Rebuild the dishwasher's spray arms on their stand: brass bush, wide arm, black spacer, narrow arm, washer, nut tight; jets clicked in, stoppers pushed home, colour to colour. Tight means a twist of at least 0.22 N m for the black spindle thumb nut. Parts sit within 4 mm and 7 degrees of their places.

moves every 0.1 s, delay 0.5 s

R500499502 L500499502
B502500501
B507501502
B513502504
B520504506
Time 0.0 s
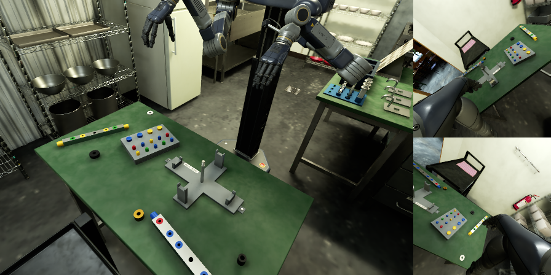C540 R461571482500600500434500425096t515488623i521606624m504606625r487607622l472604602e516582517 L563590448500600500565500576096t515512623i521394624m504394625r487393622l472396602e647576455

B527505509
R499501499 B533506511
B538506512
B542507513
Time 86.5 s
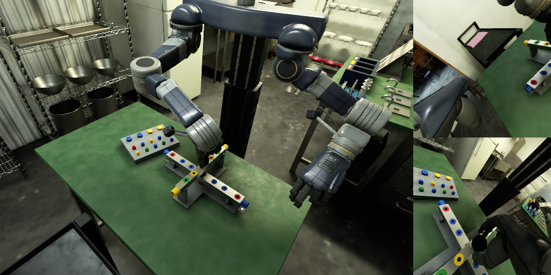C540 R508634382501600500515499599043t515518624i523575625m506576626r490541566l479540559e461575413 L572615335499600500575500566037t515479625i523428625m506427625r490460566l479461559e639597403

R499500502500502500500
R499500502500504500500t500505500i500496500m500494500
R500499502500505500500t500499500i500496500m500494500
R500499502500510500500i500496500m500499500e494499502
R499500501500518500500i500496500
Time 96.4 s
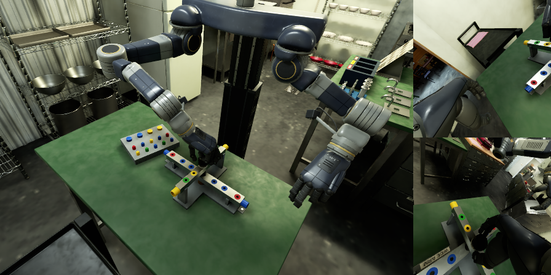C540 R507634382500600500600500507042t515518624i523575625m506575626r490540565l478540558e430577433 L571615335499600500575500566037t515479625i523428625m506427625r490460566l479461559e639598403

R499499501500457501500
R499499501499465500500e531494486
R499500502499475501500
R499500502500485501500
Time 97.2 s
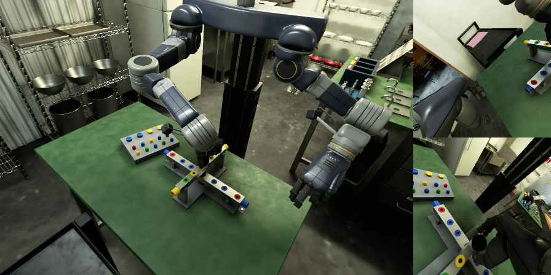C540 R508634382501600500524500597042t515518624i523575625m506575626r490540566l479539560e458575414 L572615335499600500575500566037t515479625i523428625m506427625r490460566l479461559e639597403

R499499502500503500500t500505500i500496501m500494500
R500499502499504500500t500505500
R500500502499506500500t500499500i500494500m500494500
R500500502500514500500t500499500i500493500m500499500e491501503
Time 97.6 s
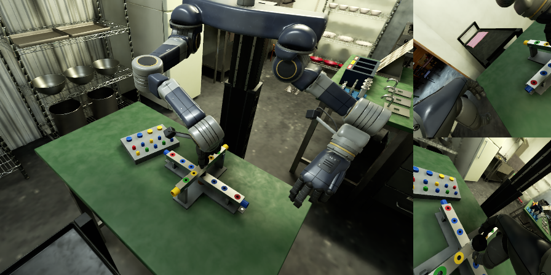C540 R508634381501600500514500599042t515518624i523575625m506575626r490540566l479539560e461574413 L571615335499600500575500566037t515479625i523428625m506427625r490460566l479461559e638597403

R499499502500523500500i500493500
R499499501500534500500t501505499i500497499m500497499
R499500501500542500500t501514497i499494497m500492497r500500498l500500498e465505518
R499500500500546500500t502522495i498490497m499488496r500500497
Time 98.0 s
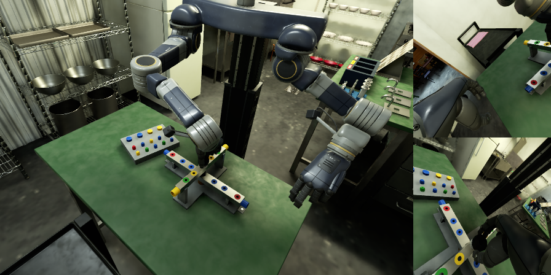C540 R508634382500600500521500598035t515520625i523571626m506570626r490540566l479539560e459575413 L572615335499600500575500566037t515479625i523428625m506427625r490460566l479461559e638597403

R500499500500547500500t502523494i498488496m499487495l501500497e462505526
R499499501499547499500t502521495r500500497
R499499501499547499500r500500497l501501497e466499530
R499499500499547500500
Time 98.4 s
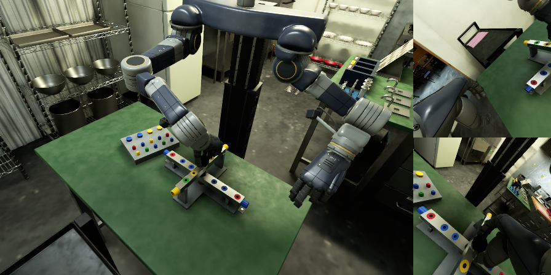C540 R508635382500600500558500582033t515521624i524568626m507570626r490540566l479539560e452576417 L572615335499600500575500566037t515479625i523428625m506427625r490460566l479461559e639597403

R499499500499545500500i499489497r500500497l500500498e477483523
R498498500499540500500l500500498e484474516
R498498500500534500500r500501497l500500498e491463509
R498499501500531500500
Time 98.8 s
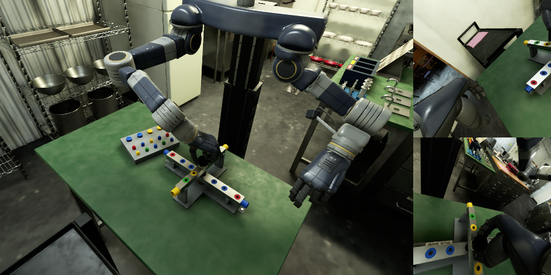C540 R508635382500600500599500515031t515523624i524567625m506569625r490540562l479539556e431578431 L572615335499600500575500566037t515479625i523428625m506427625r490460566l479461559e638597403

R498499501499530500500r500501498l500501498e504467499
R498499502499529501500e502488499
R498499502500528501500e499514499
R498499502500528500500i498488497m500486495r500501499l500501499e499522498
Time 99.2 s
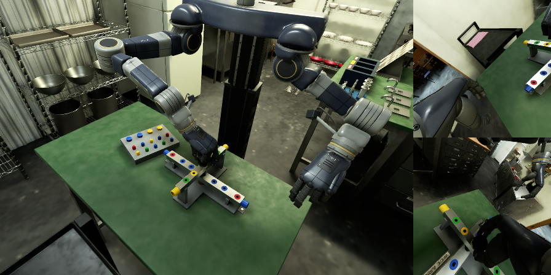C540 R508635382500600500589500455031t515523624i524567625m506569625r490540559l479540553e425567438 L572615335499600500575500566037t515479625i523428625m506427625r490460566l479461559e639597403

R497499502499528501500
R498498502499519501500
R498498502500508501500r499502499
R498499502
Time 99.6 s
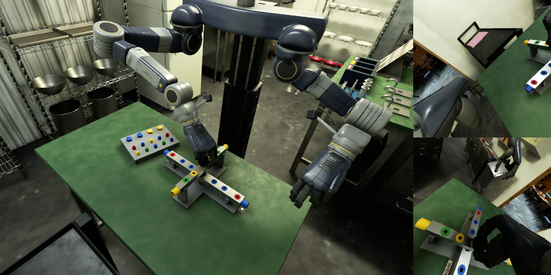C540 R508635382500600501562501421030t514523624i524567625m506570626r490541557l478541551e425562438 L572615335499600500575500566037t515479625i523428625m506427625r490460566l479461559e639597403

hold
R499499502500500500500
hold
R499499502
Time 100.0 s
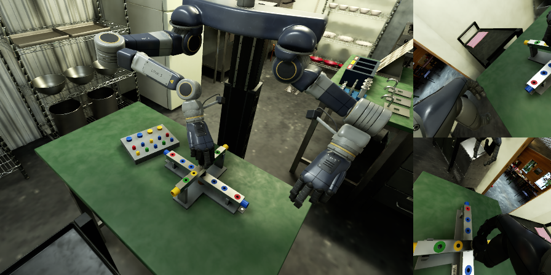C540 R508635382501600500537500407031t515523624i524568626m507570626r490542556l478542550e426566436 L572615335499600500575500566037t515479625i523428625m506427625r490460566l479461559e639597403

hold
hold
R498499502500499501500t501510498i499494499m499493498
R498499502499497502500t501500500i500500501m500499500
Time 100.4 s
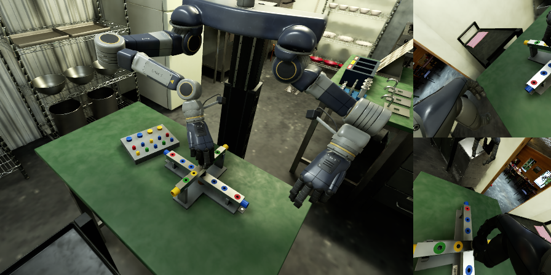C540 R508635382501600500537500407031t515523624i524568626m507570626r490543555l478542550e426567436 L571615335499600500575500566037t515479625i523428625m506427625r490460566l479461559e639597403

R498499502499495502500t500498500i500501500m500501500
R498499502500492501500t500497500i500502500m500502500
R498500502501482501500t499496500i500503499m500503499
R499501502500472500500i500505499m500504499r500499502l500499501e495486507
R499500501500470500500i499505499r501496504l501498505e499487503
R499499500499471500500i499503500m500501500r500499505l500499504
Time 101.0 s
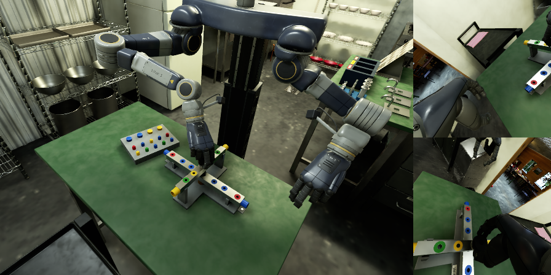C540 R508634382500600500541500409034t515522624i525570626m507572626r490543555l478542550e426566437 L572615335499600500575500566037t515479625i523428625m506427625r490460566l479461559e639597403

R500499501499471500500i499500500r500499503l501498504e499514500 Le500500500
R500499502500468500500i500499500r500501504l501499504
R500499502500464499500r500500504l501499504e505531494
R500500502500462499500l500501503
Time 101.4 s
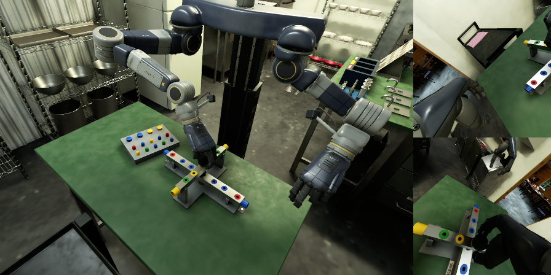C540 R507635382499600501570501428042t515518624i524575625m506576625r490542557l478540552e425561439 L571615335499600500575500566037t515479625i523428625m506427625r490460566l479461559e639598402

R500500502500458500500r500500502l500500502e520520479
R500500502500453501500
R500499501499450500500r500499501e534504468
R500500501500450500500r500499501
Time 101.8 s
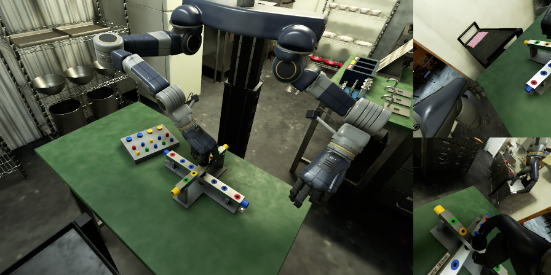C540 R508634382499600500593501463043t515518624i524576625m506576625r490541562l479539557e424567439 L572615335499600500575500566037t515479625i523428625m506427625r490460566l479461559e639597403

R500499501500451500500e543495469
R499499502499451500500
R499499502499455501500
R499500502500462501500e535492484
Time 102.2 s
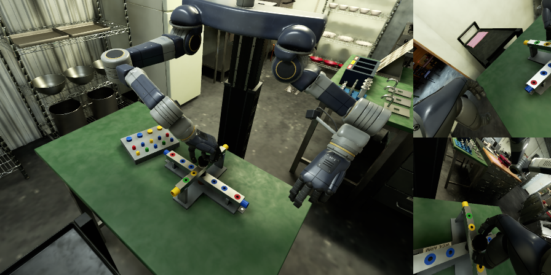C540 R508635382500600500596500529043t515518624i524575625m506575625r490541565l478539560e432577430 L572615335499600500575500566037t515479625i523428625m506427625r490460566l479461559e639598403

R499500501500472501500
R499499501499482501500
R499500501499491500500
R499500502
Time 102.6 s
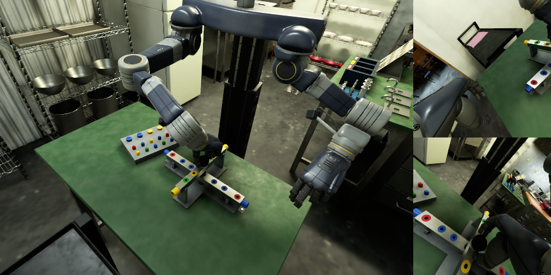C540 R508634382501600500544500590043t515518624i524575625m506575625r490540566l478539560e454576416 L572615335499600500575500566037t515479625i523428625m506427625r490460566l479461559e639598402

hold
hold
R500499501500501501500t500503500i500497500m500496500
R500499501500503501500t500505500i500495500m500495500
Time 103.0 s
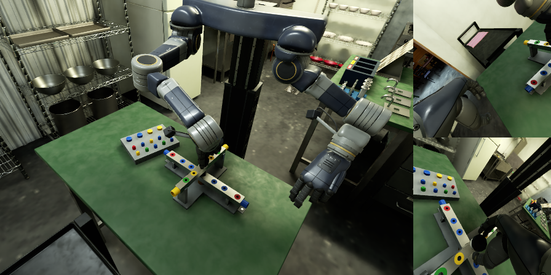C540 R508634382501600500514500599043t515518624i524575625m506575625r490540566l478539560e461573413 L572615335499600500575500566037t515479625i523428625m506427625r490460566l479461560e639598402

R499500502500504500500t500505500i500495500m500495500
R499500502500506499500t500505500i500495500m500495500
R499499502500514500500t500499500i500495500m500499500
R499500502500523500500t501501500i500499500m500499500
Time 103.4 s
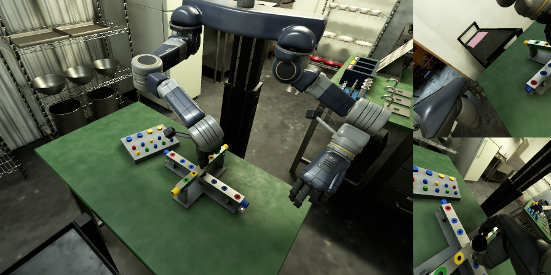C540 R508634382500600500515500599041t515518624i524575625m506575625r490540566l478539560e461573412 L571615335499600500575500566037t515479625i523428625m506427625r490460566l479461559e639598402

R499500501499534500500t502510498i499497499m500495498r500500499l500501499e472505513
R500500501499542500500t503519496i499494498m499491497r500500497l501500497e464504519
R500499501500546499500i499492498l501501497
R500499501500547499500t502519495i499491498m500490497r500500497e461504526
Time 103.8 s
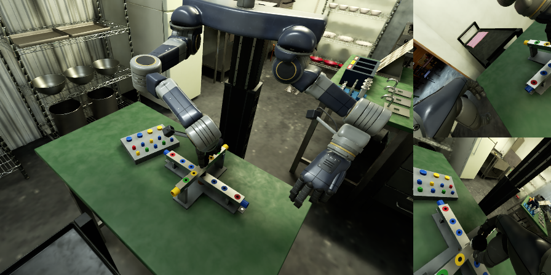C540 R508634382500600500527500596034t514521625i524569626m507570626r490540566l478539560e458574414 L572615335499600500575500566037t515479625i523428625m506427625r490460566l479461559e639598402

R500499502500547500500t502520494i498490497m500489496r500500497l501500498
R500499502500546500500t502521494i498489497l500500498e467497529
R499499501500546500500t503522494m500488496r500500497l500500498
R499499501500546500500l500500498e477482523
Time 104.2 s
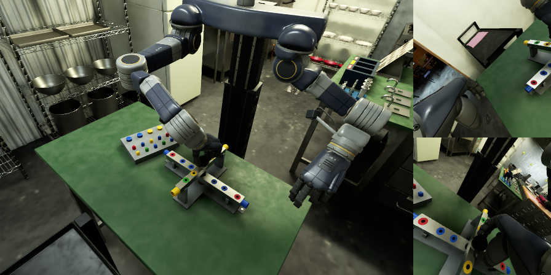C540 R508635382500600500577500564031t515523624i524569625m506570625r490540563l479539557e443577422 L571615335499600500575500566037t515479625i523428625m506427625r490460566l479461559e638597403

R499498501499540499500r500501497l500501498e484471516
R499498501499534500500e493462508
R499499501500531501500
R499499501500529500500r500501499l500501498e510457496
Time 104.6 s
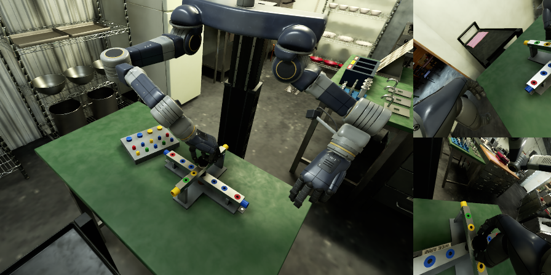C540 R508635382499600500600501498031t514524624i524569625m506570625r490540560l479540555e429575434 L572615335499600500575500566037t515479625i523428625m506427625r490460566l479461559e638597403

R499499502500527500500e509472496
R499499502500526501500e501501498
R499499502500526501500t503521494r499501499e498523497
R499499502500527500500
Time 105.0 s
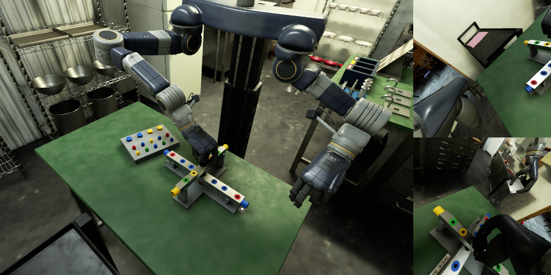C540 R508635382500600500584501445031t514524624i524569625m507570625r490541558l479541553e425560438 L572615335499600500575500566037t515479625i523428625m506427625r490460566l479461559e638597403

R499499501499523500500
R499499501499512501500
hold
hold
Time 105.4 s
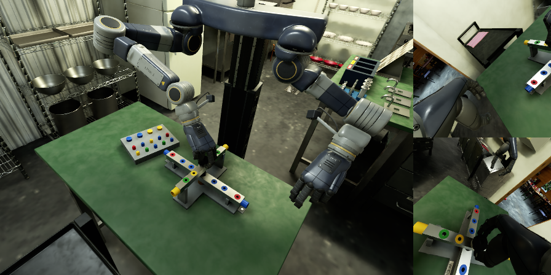C540 R508635382500600501560501420031t514524624i524569625m507570626r490542557l478541551e427555437 L572615335499600500575500566037t515479625i523428625m506427625r490460566l479461559e639597403

hold
R499498501500499501500t501512498i499494499m500493498
R499499501500497501500t500501500i500499500m500499500
R499499501500496500500t500499500i500501500m500501500
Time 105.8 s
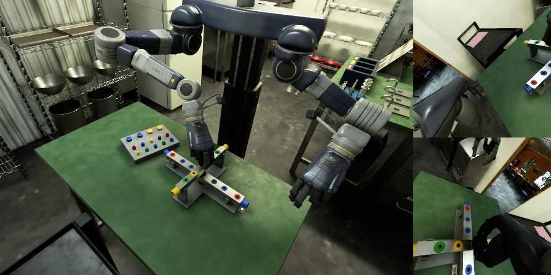C540 R508635382500600500537500407031t514524624i524569625m507570626r490542556l478542551e427562436 L572615335499600500575500566037t515479625i523428625m506427625r490460566l479461559e639597403

R499499502500492500500t500498500i500503500m500503500
R499500502500481501500t499497500i500503500m500504500
R499500502500472500500t499496500i500503500e498483506
R499499501500470500500m500502500
R499499500499472500500t500499500r500499501l500499501e498505502
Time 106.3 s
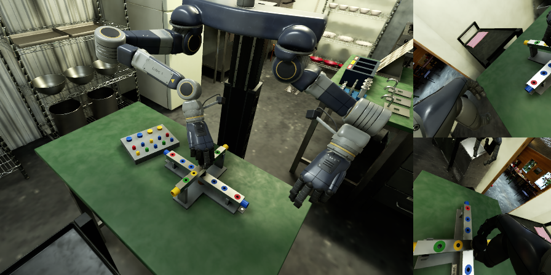C540 R508635382500600500540500408033t515523624i525570625m507571626r490542556l478542551e427562436 L572615335499600500575500566037t515479625i523428625m506427625r490460566l479461559e638597403

R500499500500472499500r500497503l501498503
R500500501500470500500t501500500i499500500m500500499r500499506l501498505e497532499 Le499501499
R500500502500466500500r500499505
R500499502500462500500e509529489
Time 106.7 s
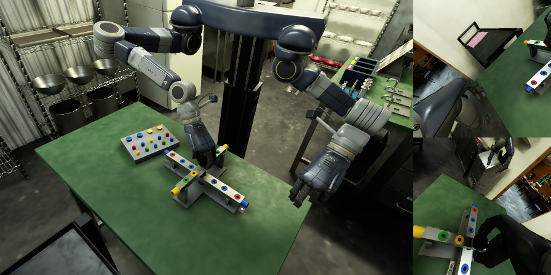C540 R507635382499600500566501425040t514519624i525574626m507575626r490542556l478542551e426557438 L571615335499600500575500566037t515479625i523428625m506427625r490460566l479461559e639598402

R500499502500457500500r500500502l500500502
R500500502499453500500r500500502e526515474
R500500502499451500500r500500502l500500502
R500500501500451500500r500500502e539501468
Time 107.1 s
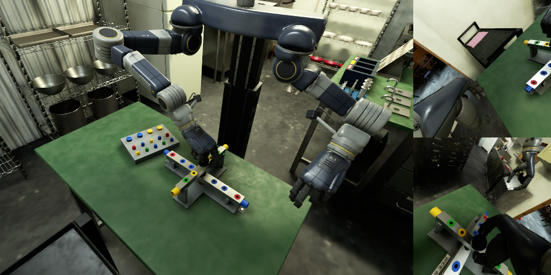C540 R508635381499600500592501461042t515519624i524575626m506576625r490540561l479539555e425569437 L571615335499600500575500566037t515479625i523428625m506427625r490460566l479461559e638598402

R499500502500451500500r500500502l501500502
R499499502500451500500
R499499502500455501500e542492477
R499499501499460501500
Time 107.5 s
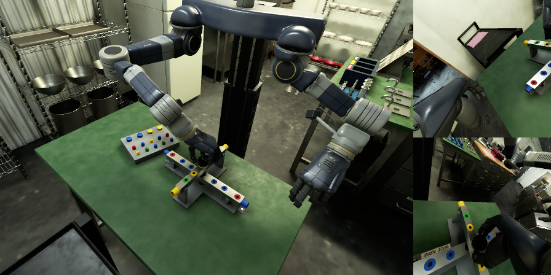C540 R508635382500600500596500527042t515519624i524575626m506576625r490540564l478539557e436576427 L571615335499600500575500566037t515479625i523428625m506427625r490460566l479461559e638598402

R499499501499470501500
R499500501500481501500
R499500502500491500500
R499500502
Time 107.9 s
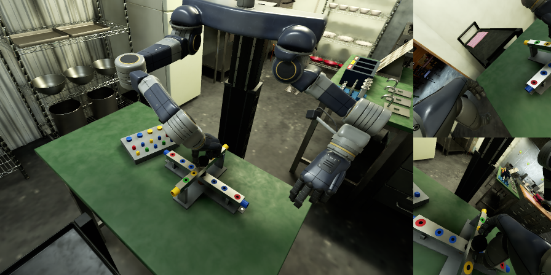C540 R508635382501600501552499585042t515519624i524575626m506576625r490540566l479539559e453574416 L572615335499600500575500566037t515479625i523428625m506427625r490460566l479461559e638598402

hold
hold
Rt500503500i500497500m500498500
R500499501499502500500t500505500i500495500m500495500
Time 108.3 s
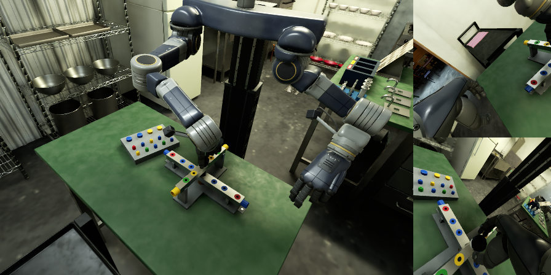C540 R508635382500600500517500599042t515519624i524575626m506576625r490540566l479539560e461573413 L572615335499600500575500566037t515479625i523428625m506427625r490460566l479461559e638598402

R500499502499504500500t500505500i500495500
R499499502500507500500t500499500i500494500m500495500
R499500502500514500500t500499500i500499500m500495500e491500503
R500500502500523500500i500501500m500495500
